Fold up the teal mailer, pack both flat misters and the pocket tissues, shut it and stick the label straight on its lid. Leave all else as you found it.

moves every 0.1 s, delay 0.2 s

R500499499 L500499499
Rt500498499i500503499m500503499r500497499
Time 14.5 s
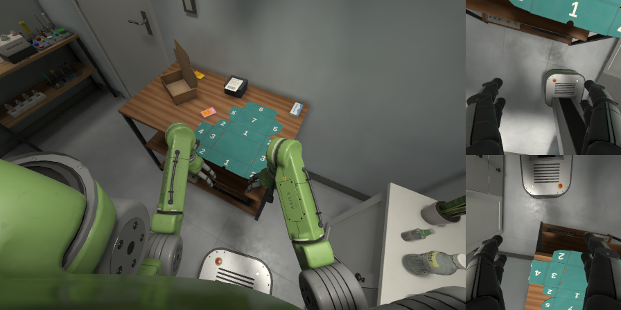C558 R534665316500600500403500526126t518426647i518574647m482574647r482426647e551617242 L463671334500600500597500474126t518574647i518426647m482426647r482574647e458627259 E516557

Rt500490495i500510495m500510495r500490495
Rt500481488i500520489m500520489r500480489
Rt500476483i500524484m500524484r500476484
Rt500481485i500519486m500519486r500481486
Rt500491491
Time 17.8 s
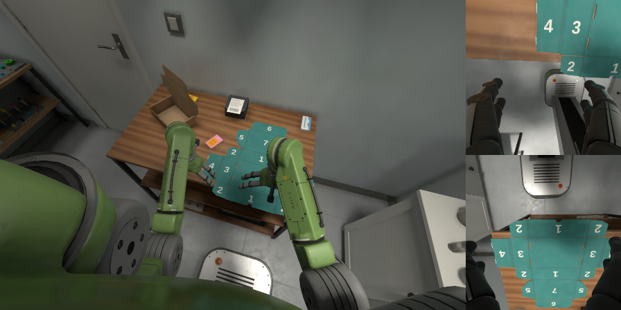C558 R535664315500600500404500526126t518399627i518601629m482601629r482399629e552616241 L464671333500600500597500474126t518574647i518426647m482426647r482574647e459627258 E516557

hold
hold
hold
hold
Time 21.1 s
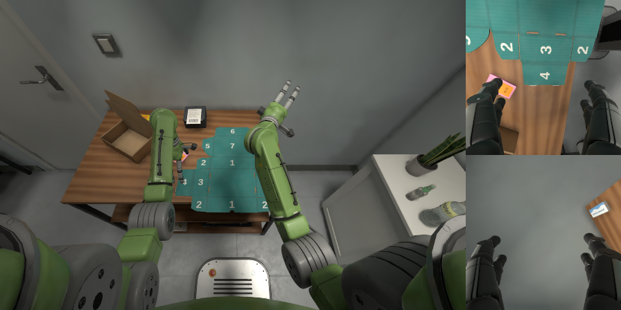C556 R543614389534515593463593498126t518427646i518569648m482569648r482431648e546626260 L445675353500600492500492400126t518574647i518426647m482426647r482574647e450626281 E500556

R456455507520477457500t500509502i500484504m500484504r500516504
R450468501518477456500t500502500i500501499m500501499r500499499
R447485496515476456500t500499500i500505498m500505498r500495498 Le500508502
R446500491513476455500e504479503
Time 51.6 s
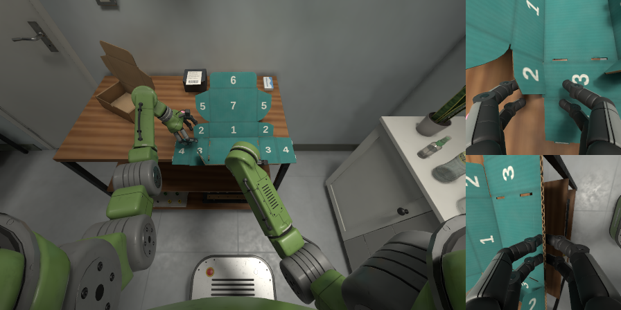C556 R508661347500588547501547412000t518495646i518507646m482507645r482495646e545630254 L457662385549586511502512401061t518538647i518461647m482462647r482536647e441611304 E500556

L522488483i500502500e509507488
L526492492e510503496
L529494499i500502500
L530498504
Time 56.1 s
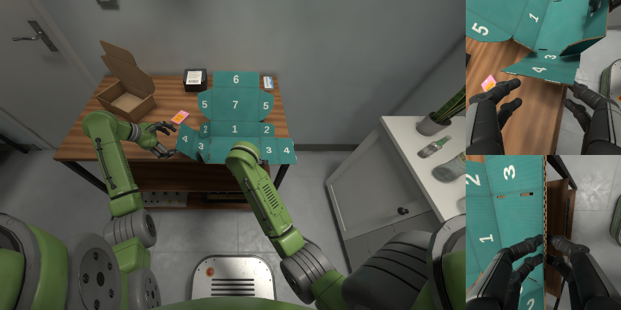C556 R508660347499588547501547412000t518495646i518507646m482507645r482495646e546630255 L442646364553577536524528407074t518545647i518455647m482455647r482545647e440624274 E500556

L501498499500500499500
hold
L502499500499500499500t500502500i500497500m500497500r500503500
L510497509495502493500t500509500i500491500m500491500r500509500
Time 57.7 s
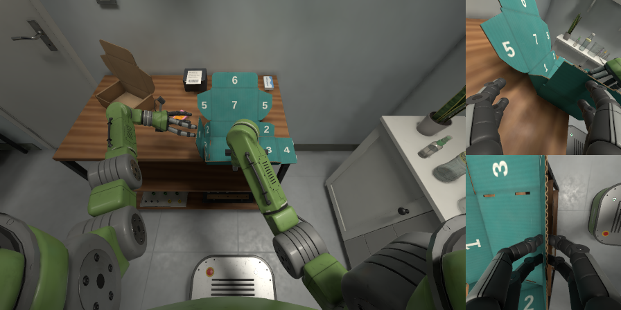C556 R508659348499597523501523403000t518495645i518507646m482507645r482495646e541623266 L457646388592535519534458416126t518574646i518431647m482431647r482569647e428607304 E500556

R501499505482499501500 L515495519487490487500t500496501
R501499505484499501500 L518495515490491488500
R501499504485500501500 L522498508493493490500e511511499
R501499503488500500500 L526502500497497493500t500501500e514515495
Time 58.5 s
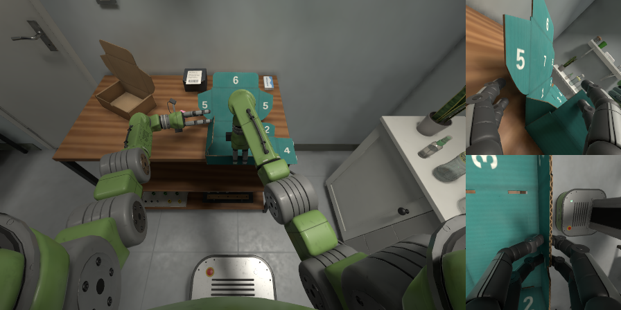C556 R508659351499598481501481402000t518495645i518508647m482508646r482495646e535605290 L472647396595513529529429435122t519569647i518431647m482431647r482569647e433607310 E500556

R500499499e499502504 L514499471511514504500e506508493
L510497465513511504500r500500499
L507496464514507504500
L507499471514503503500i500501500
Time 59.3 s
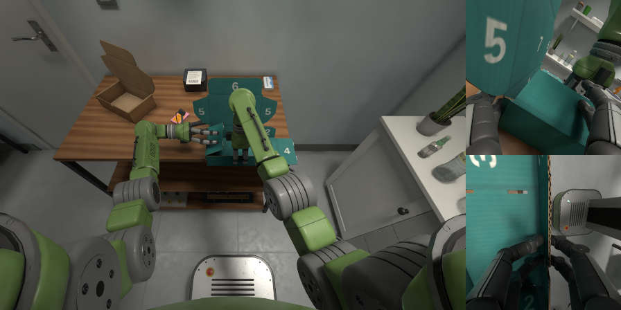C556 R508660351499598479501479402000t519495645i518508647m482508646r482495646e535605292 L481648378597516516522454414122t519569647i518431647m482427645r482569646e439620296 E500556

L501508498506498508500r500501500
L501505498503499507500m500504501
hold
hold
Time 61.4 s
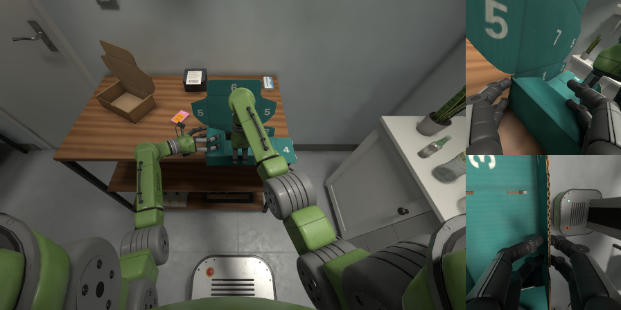C556 R508659352499598479501480402000t518495645i518507647m482508646r482496646e534605292 L479653375580527553560464428088t519545647i518441646m482431647r482547646e447633267 E500556

L501500502497494503500t500498500r500499500
L501500502497493504500t500498500r500499500
L501500502496493505500
L501499503496492505500r500499500
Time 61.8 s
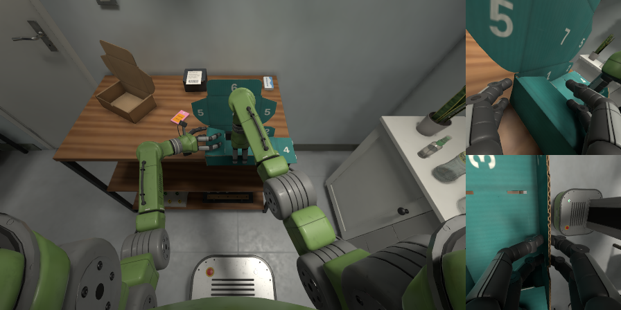C556 R508659352499598480501480402000t518495645i518507647m482508646r482496646e534605292 L479653376575533557566462436085t519543647i518442646m482431647r482549646e448632265 E500556

L501500503496492506500t500499500
L502500502496492506500t500503500
L502501501496492506500i500512501m500511502r500487500
L501500501498494504500t500492499i500528500m500528504r500472498
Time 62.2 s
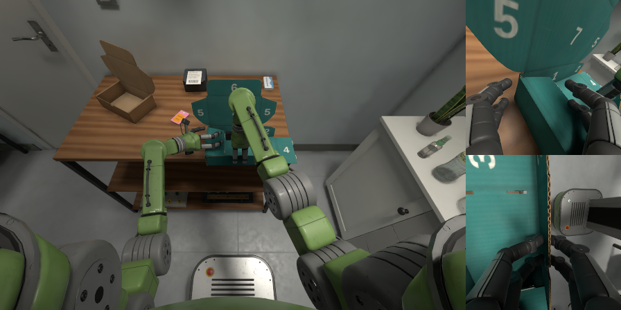C556 R508659352499598480501480402000t518495645i518507647m482508646r482496646e534605292 L479654378565543562576464446084t519542647i518442646m482431647r482551646e450632262 E500556

Lt500479496i500543495m500545501r500457492
Lt500477496i500538493m500541498r500460490
Rt500522488m500462470r500535475 Lt500479494i500537489m500533491r500466487
Rt500520489i500462473m500463472r500534476 Lt500514503i500492501m500496496r500521504
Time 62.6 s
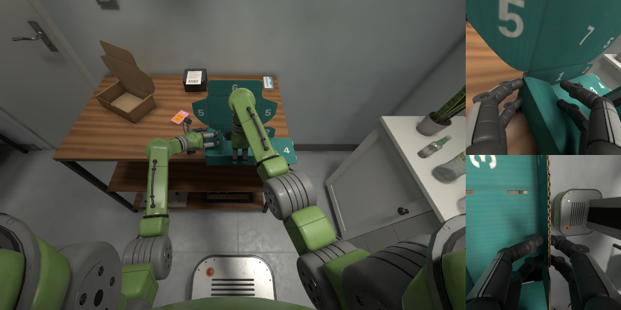C556 R508659352499598479501479402000t519496645i518508647m482508646r482496646e534605292 L479654378559547566581465452048t519529645i518465647m482462650r482525644e451631261 E500556

Rt500510496i500479490m500480490r500518491 L503499497500501500500i500485501m500490496r500531505
R498498500t500499500i500499500m500500501r500501500 Li500482502m500487498r500535504
Ri500501500m500501500r500499500 Li500489500r500521500
Rt500498499i500501499m500501499 Li500497500m500499501r500511499
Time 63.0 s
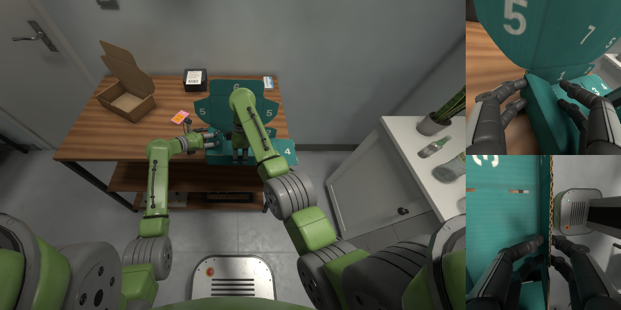C556 R508659352499598480500480402000t519495646i518509647m482508646r482495646e535605292 L479654378559547566581466452058t519536647i518462647m482463646r482538647e451631260 E500556

Rt500498499i500500499m500501499r500499499 Li500503500m500502501r500504499
Rt500497500i500501499m500502499r500498500 Li500505500r500498500
R501499499t500490501i500508499m500509500r500488500 Lr500494500
Rt500485501i500515498m500516499r500483500 Li500504500r500492500
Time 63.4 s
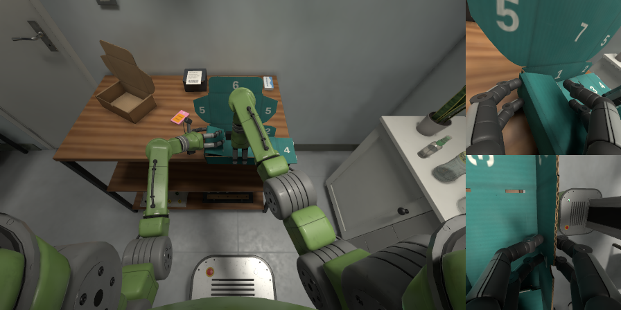C556 R508659352499598479501479402003t519493645i518512648m482512647r482493646e534605292 L479654378559547565581466452066t519539647i518457647m482460646r482553646e451631261 E500556

R503489497t500482501i500519499m500518500r500481500 Li500504500r500490500
R505473495501501500500t500481500i500518500m500518500r500481500 Li500505499r500489500
R509465493503509498500t500482500i500516500m500517500r500481500 Lr500489500
R514469493506520496500t500482500i500516500m500518500r500481500 Li500505499r500490500
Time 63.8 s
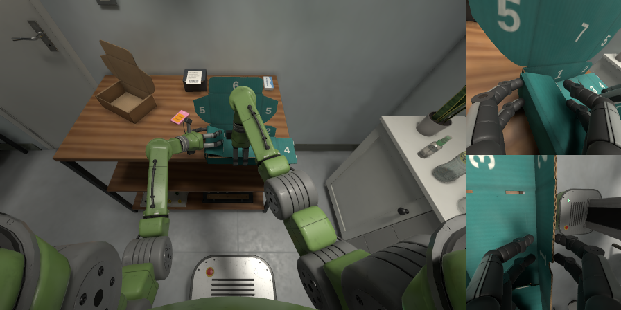C556 R508656351499598480501480402036t519475647i518527646m482528646r482475646e535604292 L479654378559547565581466452064t519539647i518459647m482460646r482547646e451631260 E500556

R520478494510532496500t500482500i500517500m500518500r500481500 Lr500491500
R524485495513541496500t500482500i500518500m500519500r500482500 Lr500492500
R526489496515546497500t500483500i500518500m500518500r500482500 Li500505500r500493500
R526490496515547499500t500483500i500518500m500518500r500482500
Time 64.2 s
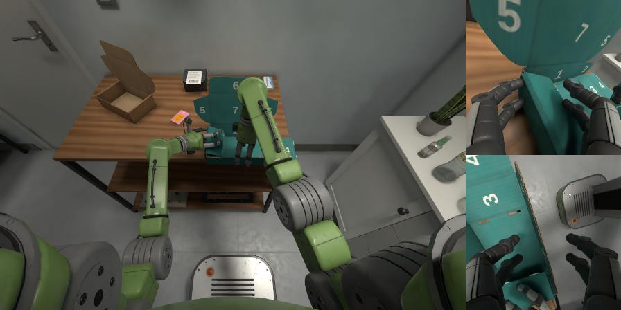C556 R515645350498600492467491406080t519451647i518547647m482549647r482452647e538599285 L479654378559547565581465452063t519539647i518460646m482460646r482540647e451631261 E500556

R526491496515547503500t500483500i500518500m500518499r500482500
R526491496516547506500t500484497i500518497m500518496r500482497 Lr500495499
R526492496515546509500t500484494i500517493m500517492r500483493
R525493497512546512500t500485490i500517489m500517488r500484489 Li500505500
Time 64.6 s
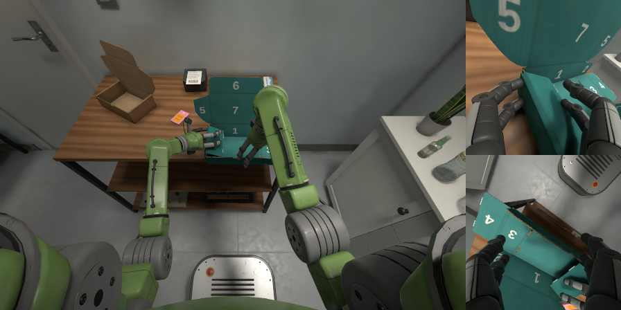C556 R525641349499599515415507448126t519428647i518571647m482574646r482428647e544604271 L479654378559547565581465452062t519539647i518460646m482460646r482538647e451631261 E500556

R525496501506545518500t500482487i500518488m500519487r500482488
R524500506499543523500t500482486i500519488m500517489r500481488
R524504510492542527500t500488490r500487491 Lr500497500
R523505511488541529500
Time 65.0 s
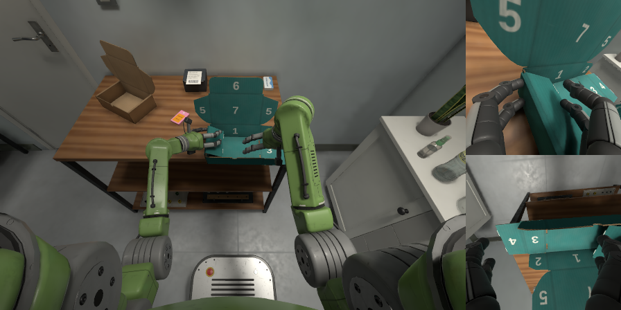C556 R536639350494595530401490512126t519407634i518592635m482595633r482408635e549609261 L479654379559547565581465452062t519539647i518461647m482461646r482538646e451631261 E500556

R523505511484541529500r500498498
R524505511481540528500 Lr500497500
R524505511478540527500
R523506511476539526500 Lr500498500
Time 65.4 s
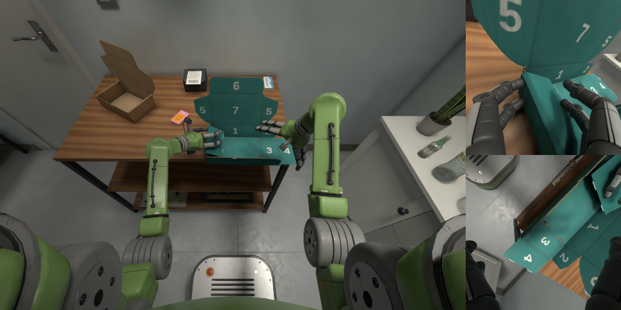C556 R545641354470593522436464568126t519399627i518603629m482603629r482398629e553607266 L479654378559547565581466452062t519539647i518461647m482461646r482538646e451631261 E500556

R522507512474536526500
R521510514474531526500
R517516517479520528500
R511522521489508531500 Lr500498500
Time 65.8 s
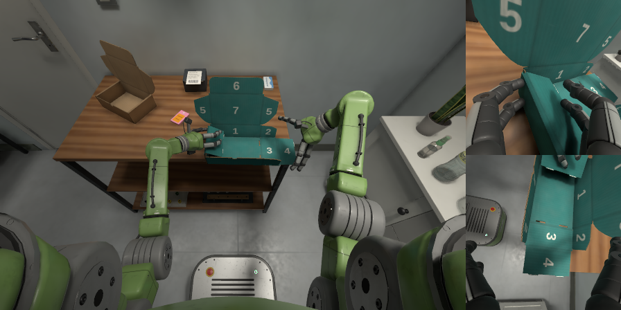C556 R553643360445583512494482598126t519399627i518603629m482603629r482397628e562600277 L479654378559547565581466452061t519539647i518461647m482461646r482538647e451631261 E500556

R507524522496502531500
R503515514500501520500
Re505519507 Lr500498500
R498500499 Li500503499
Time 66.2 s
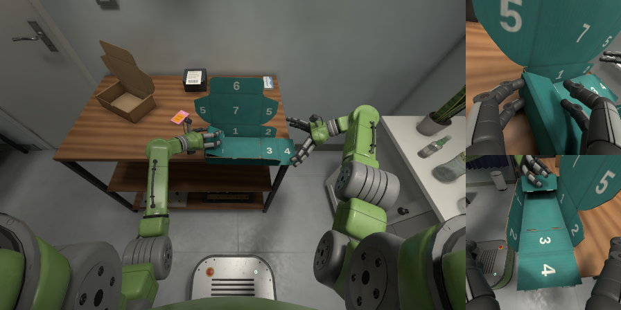C556 R557651368417555507509501600126t519399627i518603629m482603629r482397628e575598294 L479654378559547565581466452061t519539647i518462647m482461646r482538647e450631260 E500556

Re499515499 Lr500499500
hold
Li500502500
R497501499500499501500
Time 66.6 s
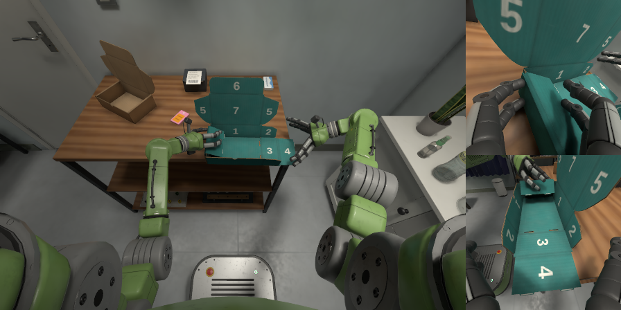C556 R557651369416553509510500599126t519399627i518603629m482603629r482397628e577600296 L479654378559547565581466452060t519539647i518462646m482461646r482539647e451631261 E500556

R483504499500498505500 Li500501500
R467508499501498509500 Lr500498499
R459511500501498511500 Li500501500
R459512500501498512500
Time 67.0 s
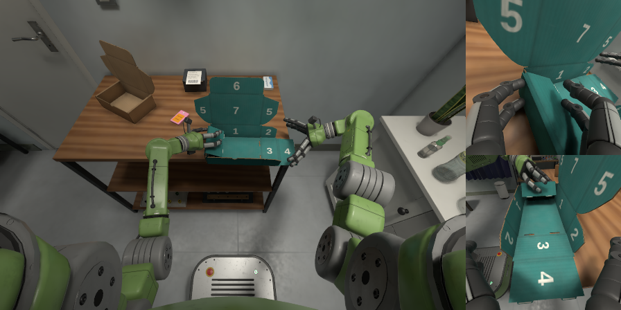C556 R552653369413549507508500600126t519399627i518603629m482603629r482397628e576601296 L479654378559547565581466452061t519539647i518462646m482461646r482539647e450631261 E500556

R462511500501498511500 Li500500501
R466511500501498509500 Lr500498500
R469510500501498508500 Li500501500
R473509501501499506500m500498501
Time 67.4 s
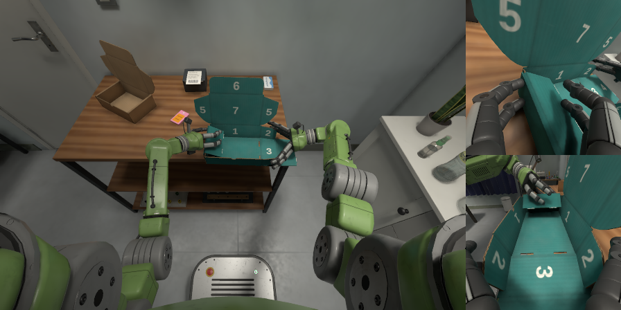C556 R536657369406535505505500600126t519399627i518603629m482604628r482397628e571606298 L479654378559547565581466452062t519539647i518461647m482461646r482538646e450631261 E500556

R482506500 Lm500502500
R492501499500500501500 Lr500500501
Ri500499500 Lm500503500
Rm500501499 Lm500504500
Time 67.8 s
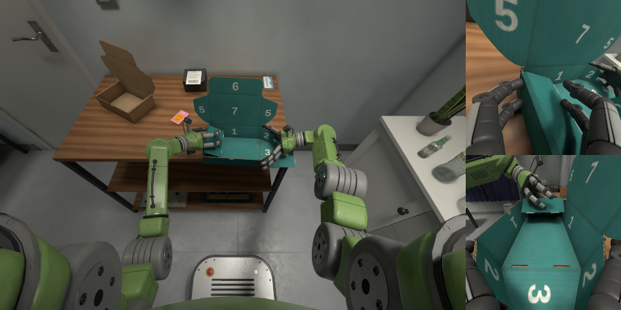C556 R528660370404528503503500600126t519399627i518603628m482601629r482397628e568609300 L479654378559547566581466452063t519539647i518460647m482459646r482538646e450631261 E500556

Rm500499500r500504502
Rr500510506 Li500503499m500505500
Rr500513509
Rr500513508 Lm500506500r500500499
Rt500504503i500494504m500494504r500505503 Li500503500
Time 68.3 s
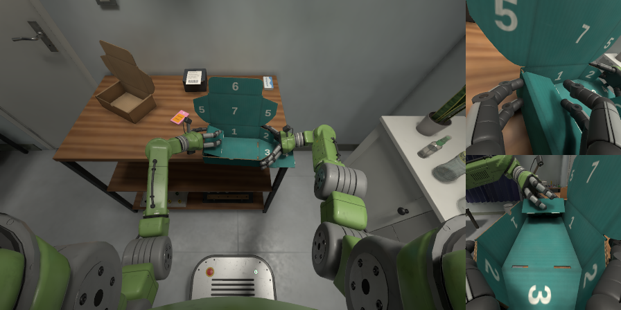C556 R527660369404528503503500600126t519399627i518601629m482598631r482403632e568609301 L479654378559547565581466452063t519539647i518460647m482459647r482539647e450631261 E500556

Rt500505504i500492506m500493505r500502501 Lm500506500
Ri500494505
Rt500505504i500495504m500494503r500507503 Lm500507500r500500501
Ri500497502m500494503
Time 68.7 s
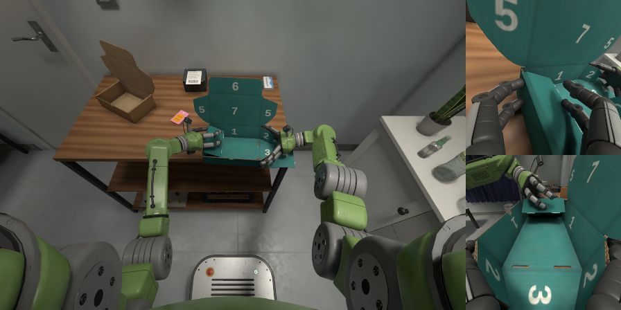C556 R527660369404528503503500600126t519401629i518597632m482594634r482410636e568609301 L479654378559547566581466452062t519539647i518461646m482459647r482539646e450631261 E500556

hold
Rr500507504 Lm500507500
hold
Ri500499500r500507504 Lm500508500r500499500
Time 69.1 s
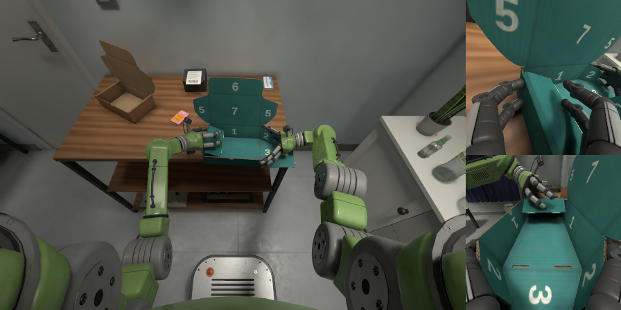C556 R527660369404528503503500600126t519404631i518594635m482587638r482412637e568609301 L479654378559547566581466452062t519539647i518461646m482460647r482539647e450631261 E500556

hold
Li500503501m500508499
R498501500t500502501i500501500m500498501r500508504
R496501500500502500500 Lm500508499
R493500500500503500500e495508491 Lr500499499
R490500500501504500500i500499501m500501500r500509504e493512488 Lm500509499
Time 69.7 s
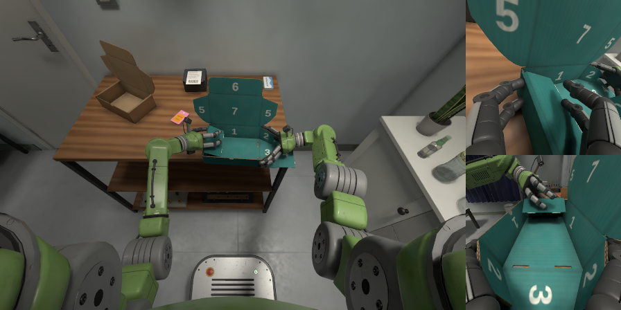C556 R527660369404528502503500600126t519404631i518594634m482586639r482412637e568609301 L478654378559547566581466452062t519539647i518461647m482460647r482539647e450631261 E500556

R489500500e493512489 Li500503499
R491500500500503501500e495507493 Lm500511499
Re497504496 Li500505499
Li500506499m500514499
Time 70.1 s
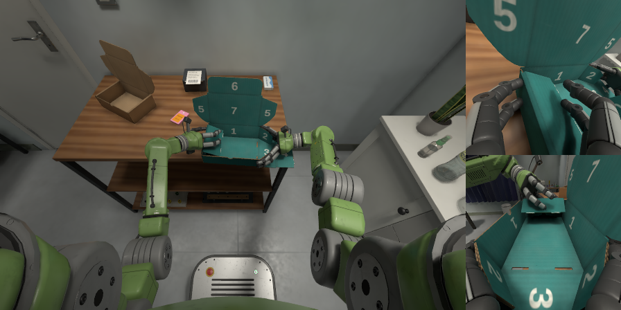C556 R525660369404528505505500600126t519404630i518596633m482586639r482411636e566612297 L478653379558547566581467452064t519539647i518459647m482458647r482538646e450631261 E500556

Li500507500m500515499
Li500508500m500516499r500501501
Rt500501501
Li500509499m500517498
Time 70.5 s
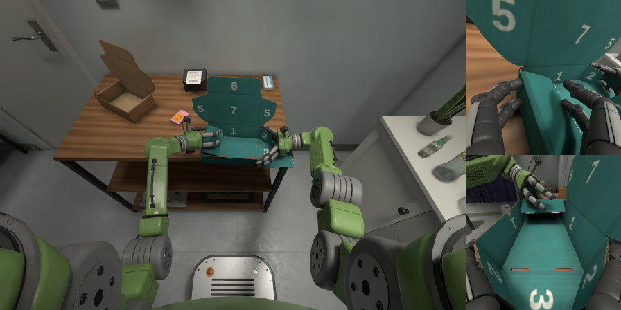C556 R525660369404527506506500600126t519404630i518597633m482586639r482411636e566612297 L478653379558547566581467452065t519539647i518458647m482457647r482538646e450631261 E500556

Lm500518498
Rt500501501i500498501r500507504 Li500509499
R497499501i500499501r500503502 Li500509499m500519498r500499500
Rt500500499i500501500m500501500r500499500e498505498 Le500499501
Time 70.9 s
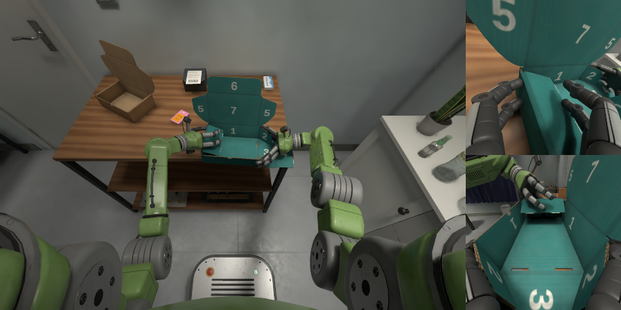C556 R525660369404527506506500600126t519403630i518597633m482586639r482411636e566612297 L478653379558547566581467452064t519539647i518459647m482458647r482540647e450631261 E500556

Rt500499499i500502499m500502499r500499500 Li500509499m500519498
Rt500499499i500502499m500502498r500499500
Rt500498499i500502498m500503497r500499500 Lm500518497r500497499
Rm500507495r500495497
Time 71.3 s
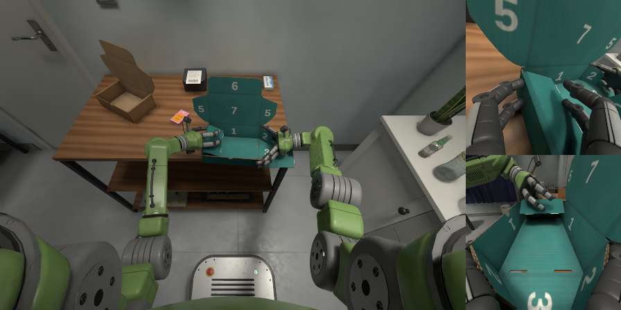C556 R525659369404527506506500600126t518401628i518599631m482587638r482407634e566613296 L478653378558548566581467452061t519539647i518462646m482460647r482541647e451630261 E500556

Ri500502498m500513492r500492495
Ri500503498m500512493r500492495 Li500505500r500497500
R498500500r500496497 Li500504500m500516498r500497500
Ri500503498
